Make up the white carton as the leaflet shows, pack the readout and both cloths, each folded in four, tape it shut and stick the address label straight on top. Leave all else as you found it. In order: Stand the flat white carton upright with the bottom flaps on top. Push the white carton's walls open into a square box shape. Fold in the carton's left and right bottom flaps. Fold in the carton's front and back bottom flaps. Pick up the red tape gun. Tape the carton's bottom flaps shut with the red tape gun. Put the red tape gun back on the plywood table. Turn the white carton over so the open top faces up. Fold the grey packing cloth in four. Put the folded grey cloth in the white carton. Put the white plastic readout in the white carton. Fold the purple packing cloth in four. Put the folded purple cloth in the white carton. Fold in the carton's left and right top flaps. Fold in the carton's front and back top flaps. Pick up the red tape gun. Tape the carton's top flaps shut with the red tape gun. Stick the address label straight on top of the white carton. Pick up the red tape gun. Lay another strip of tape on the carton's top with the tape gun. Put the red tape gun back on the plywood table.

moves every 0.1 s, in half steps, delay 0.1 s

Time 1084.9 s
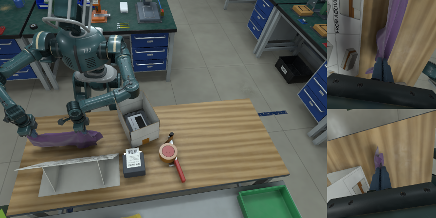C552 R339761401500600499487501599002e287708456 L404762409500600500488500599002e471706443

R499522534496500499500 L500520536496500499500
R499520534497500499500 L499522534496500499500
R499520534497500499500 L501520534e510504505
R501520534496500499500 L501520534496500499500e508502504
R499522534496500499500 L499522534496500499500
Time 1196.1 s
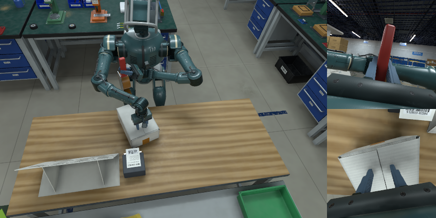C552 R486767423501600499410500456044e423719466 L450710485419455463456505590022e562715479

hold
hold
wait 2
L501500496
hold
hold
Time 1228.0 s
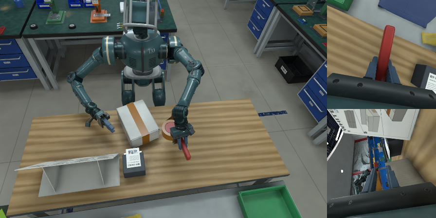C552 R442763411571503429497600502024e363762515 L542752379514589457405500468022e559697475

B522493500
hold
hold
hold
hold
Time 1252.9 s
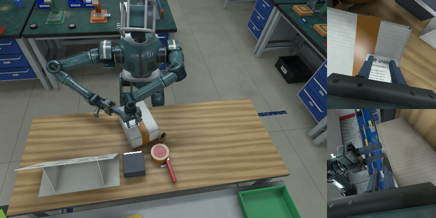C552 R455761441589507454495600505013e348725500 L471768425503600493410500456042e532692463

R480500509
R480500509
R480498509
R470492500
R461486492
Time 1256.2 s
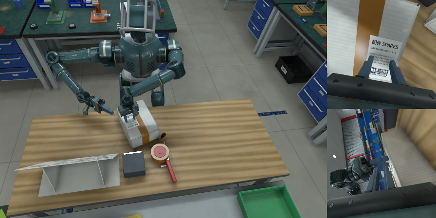C552 R440758442589507454495600505013e344720515 L466768435503600493410500456042e530689464

hold
hold
L500498500
L499490503
L494490508
L491496518
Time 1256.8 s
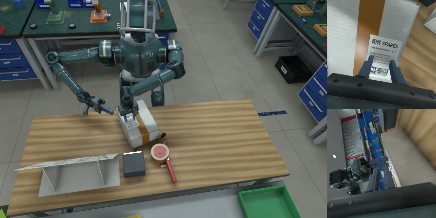C552 R440758442589507454495600506013e344721515 L466767436503600493410500456042e530689464

L491502522
L490504520
L494510513
L498514505
L500510500
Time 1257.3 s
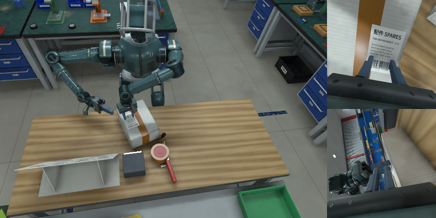C552 R440758442589507454495600505013e344720515 L464768440503600493410500456041e529688465

hold
hold
L500498500
L501490502
L494490508
L491496518
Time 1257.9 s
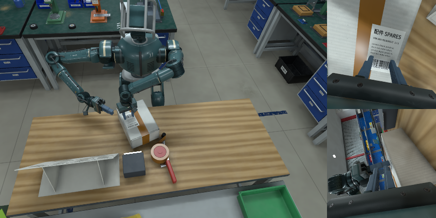C552 R440758442589507454495600506013e344721515 L463767440503600493410500456042e529688465

L491502522
L490504520
L494508513
L498512505
L500510500
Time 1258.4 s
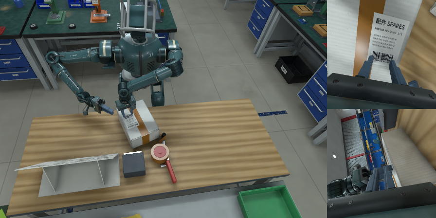C552 R440758442589507454495600505013e344720515 L461768445503600493410500456042e527687466

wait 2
L500498500
L499488498500500500472
L499488498
L501494497
L503498497
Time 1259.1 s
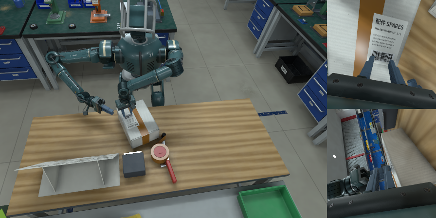C552 R440758442589507454495600505013e343721515 L461767445503600493410500456033e528686466

L502498495
hold
L499502498
hold
L501502497
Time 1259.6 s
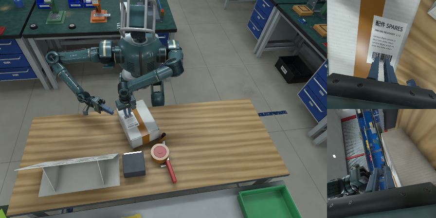C552 R440758442589507454495600505013e344720515 L461766444503600493410500456013e528686466

hold
L501500497
hold
hold
hold
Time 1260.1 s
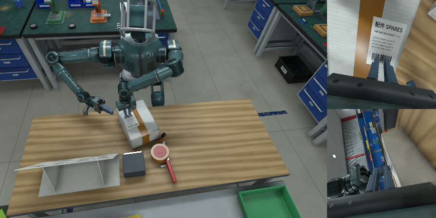C552 R440758442589507454495600505013e344720515 L462766444503600493410500456013e528687466

L502504499
L503506497
L501512497
L500514500
L500510500
hold
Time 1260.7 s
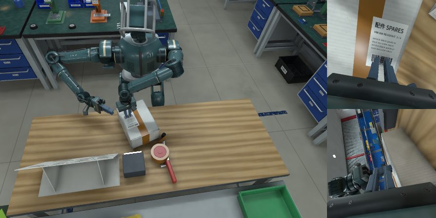C552 R440758442589507454495600505013e344720515 L462768443503600493410500456013e528687465

hold
L500498500
L501488497
L504488488
L509496478
L514504474
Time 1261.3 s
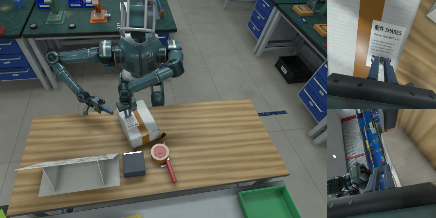C552 R440758442589507454495600505013e344721515 L463767441503600493410500456013e529687465

L514506474
L509510484
L502512495
L500508500
L500508500
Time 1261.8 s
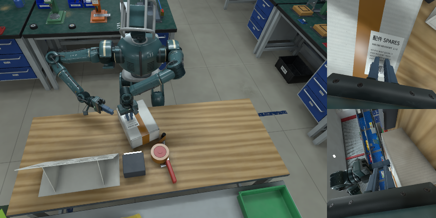C552 R440757442589507454495600505013e344720515 L465768437503600493410500456013e530689464

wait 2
L500498500
L501488497
L504488488
L511498477
L513504472
L514504474
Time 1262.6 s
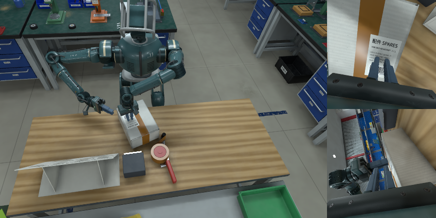C552 R440758442589507454495600505013e344721515 L466767435503600493410500456013e531689464

L509508484
L502514495
hold
hold
hold
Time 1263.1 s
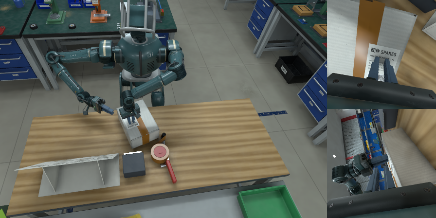C552 R440758442589507454495600505013e344720515 L468768431503600493410500456013e532691464

L497498499
L499488498
L504490488
L513498476
L515504471
L513504472
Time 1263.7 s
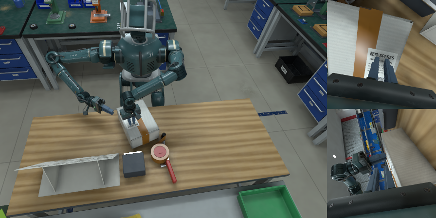C552 R440758442589507454495600505013e344720515 L470767427503600493410500456013e532691463

L509508482
L502512495
L500510500
hold
hold
L498492501
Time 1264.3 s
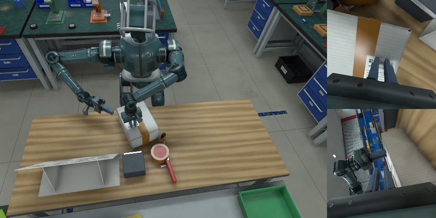C552 R440758442588507454495600505013e344720515 L471768424503600493410500456013e533693463

L498478501
L498466501
R500498500500500500540 L501464504497500499540
R492490496500500500540 L502456516490502495540e502456518
R485482495500500500540 L503448533480506492540
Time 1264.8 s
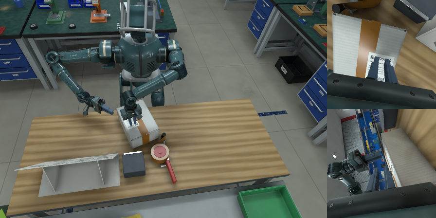C552 R440757442589507454495600506018e344720515 L471761425504600492410500456020e533690464

R483478493500500500540 L504442541475508490540
R485476493500500500540 L504442541475508490540
R484476491500500500539 L503442539477506489538
R482476491 L504440541475506490500
R483478493 L504442541475508490500
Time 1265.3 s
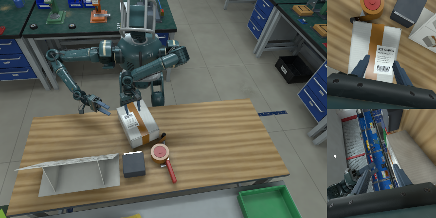C552 R435751440589508455494600506063e343720520 L472745436512594468407499463065e534672473

R485480493 L504446537478508491500
R490488495 L502468523487504494500
R497494499
hold
hold
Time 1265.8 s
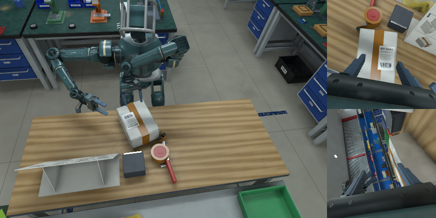C552 R432748439589508455494600506080e343720522 L473736442515588455406500467080e534663482

L500500500 B499500500
B492500500
B480500500
B467500500
R499498504 B455500500
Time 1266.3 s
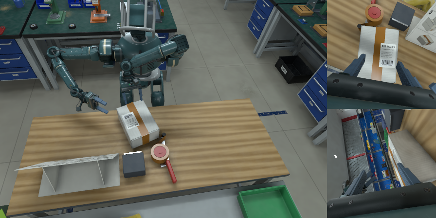C552 R432748444589508455494600506080e342720526 L472736448516588456406500467080e533663485

B446500500
B441500500
B440500500
B442500500
B447500500
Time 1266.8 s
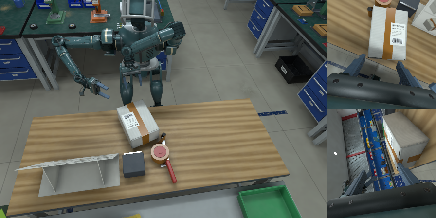C552 R430748475589508455494600506080e340720555 L470736479515588456406500467080e531663515

B455500500
B467500500
B480500500
B493500500
hold
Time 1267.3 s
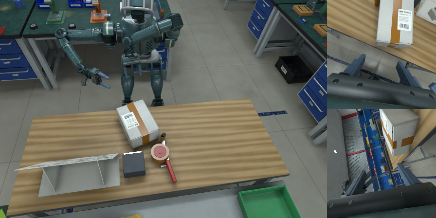C552 R428747495589508454494600506080e338720578 L468735498516588455406500467080e529663537

hold
hold
hold
hold
hold
B504500500
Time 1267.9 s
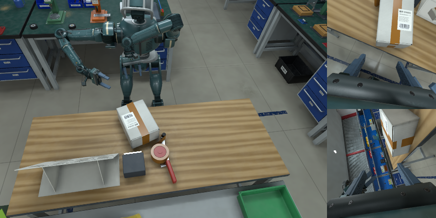C552 R428748494589508455494600506080e338720577 L468736497515588456406500467080e529663537

B514500500
B528500500
B540500500
B550500500
B556500500
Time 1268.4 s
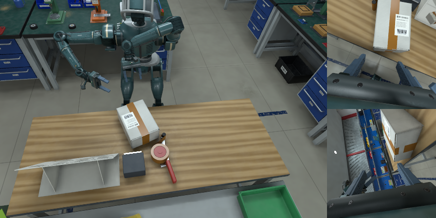C552 R429747483589508454494600506080e339720566 L469735487515588455406500467080e530663526

B560500500
B560500500
B556500500
B549500500
B539500500
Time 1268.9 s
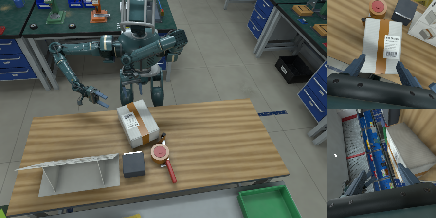C552 R432748450589508455494600506080e342720534 L472736454515588456406500467080e533663494

B528500500
B515500500
hold
hold
hold
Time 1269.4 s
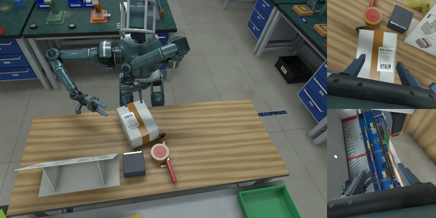C552 R433748437589508455494600506080e343720521 L473736441515588456406500467080e534663480

hold
hold
hold
L520508472500500500480
L541518443
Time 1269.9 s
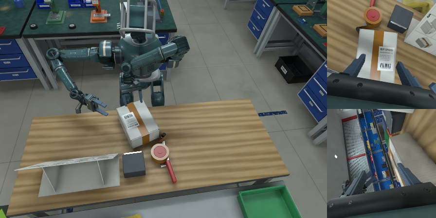C552 R433748438589508455494600506080e343720521 L473736441515588456406500467080e534663481

L550522432
L549520434
L549520434500502500500
L549520434
L548520432
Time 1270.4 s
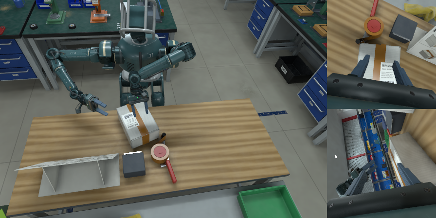C552 R433748438589508455494600506080e343720521 L485741424515589456406500467060e543669476

L546520433
L549520434500500500500
L547520435
L549520434
L546522433500502500500e510528486
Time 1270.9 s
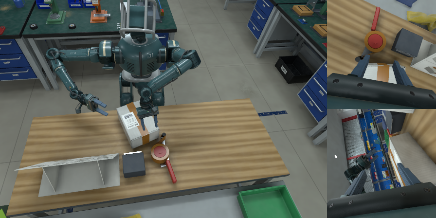C552 R433748438589508455494600506080e343720521 L499747406515589457405500467060e550677471

L547534435
L546546439
L548552438
L546550439
L546552439
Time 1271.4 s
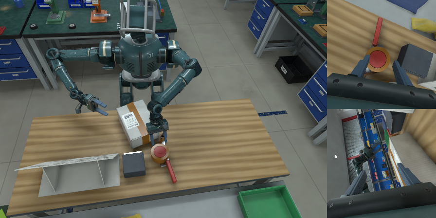C552 R433748438589508455494600506080e343720521 L512757388515589457405500468060e552688466

L546552439
L546552437
L543548442
L524528466500502500500
L507508489
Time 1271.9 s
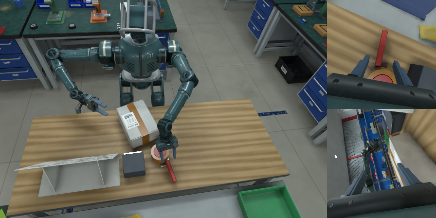C552 R433748438589508455494600506080e343720521 L525771371515589457405500468060e549705460

hold
hold
L500522494
L502548487
L502558487
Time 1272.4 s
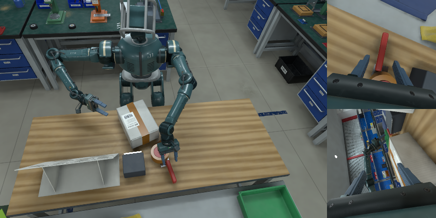C552 R433748438589508455494600506080e343720521 L527774369514589457405500469060e548708460

L502554489
L503540490
L502528493
L500522494
L502522493
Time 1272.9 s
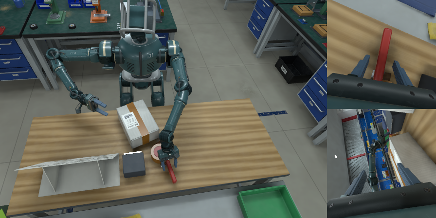C552 R433748438589508455494600506080e343720521 L527787366514589457405500469060e543718458

L502522493
L501520496
L501512497
hold
hold
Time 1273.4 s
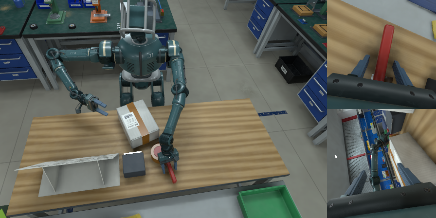C552 R433748438589508455494600506080e343720521 L528792365514589457405500469060e539724458

hold
L500500500500500500460
L500500500500500500460
L500500500500500500460
L500500500500500500460
L500500500500500500460
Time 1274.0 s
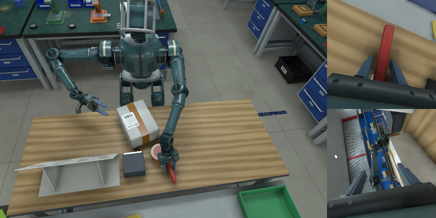C552 R433748438589508455494600506080e343720521 L528792365514589457405500469040e539724458

hold
hold
hold
hold
hold
L501484504
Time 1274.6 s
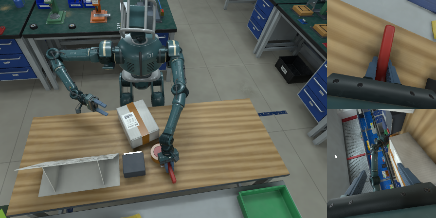C552 R433748438589508455494600506080e343720521 L528792365514589457405500469022e539724458

L502468506
L505456507
L504456511
L504458511
L504458511
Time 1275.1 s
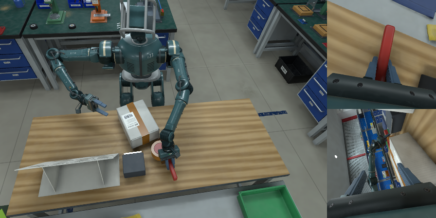C552 R433748438589508455494600506080e343720521 L528784366515589456405500469022e544716459

L512446517
L519430523
L524424526e540440518
L524426526e534444520
L521428524
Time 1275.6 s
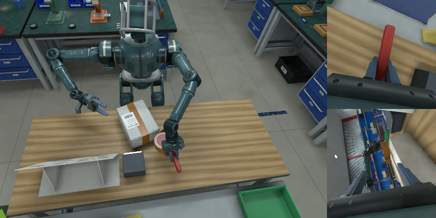C552 R433748438589508455494600506080e343720521 L533767372515589456405500469022e554703462

L524426526
L524426526
L522426526
L522426526
L521432522
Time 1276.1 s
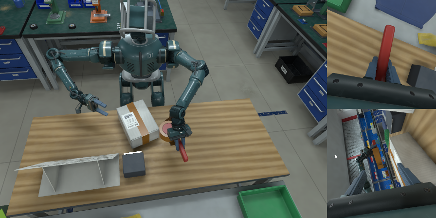C552 R433748438589508455494600506080e343720521 L539747378514589456405500469022e563691469

L514456514
hold
hold
hold
B499500500
